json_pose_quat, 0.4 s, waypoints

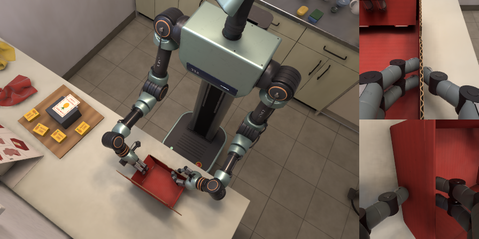R 507 -93 47, 1 55 -83, 1 83 55, 27, tips 0 -21 144, 12 23 146, -12 23 146. L 432 57 47, 0 -79 -61, -100 3 -5, 0, tips 0 8 144, 12 -6 146, -12 -5 146. Base. Camera 716 147 1244, -40 -17 -90, -53 84 8
{"right": {"position": [0.507, -0.093, 0.047], "rotation": [0.001, 0.005, 0.958, 0.288], "gripper": 0.027, "thumb": [0.000, -0.021, 0.144], "index": [0.012, 0.023, 0.146], "middle": [-0.012, 0.023, 0.146]}, "left": {"position": [0.432, 0.057, 0.047], "rotation": [0.302, 0.615, -0.653, 0.323], "gripper": 0.000, "thumb": [0.000, 0.008, 0.144], "index": [0.012, -0.006, 0.146], "middle": [-0.012, -0.005, 0.146]}, "base": [0.000, 0.000, 0.000]}

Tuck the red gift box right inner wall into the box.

{"right": {"position": [0.507, -0.089, 0.033], "rotation": [0.001, 0.005, 0.973, 0.232], "gripper": 0.011, "thumb": [0.000, -0.015, 0.143], "index": [0.012, 0.018, 0.145], "middle": [-0.012, 0.018, 0.145]}, "left": {"position": [0.431, 0.056, 0.045], "rotation": [0.304, 0.615, -0.653, 0.322], "thumb": [0.000, -0.012, 0.133], "index": [0.012, 0.012, 0.137], "middle": [-0.012, 0.011, 0.137]}}
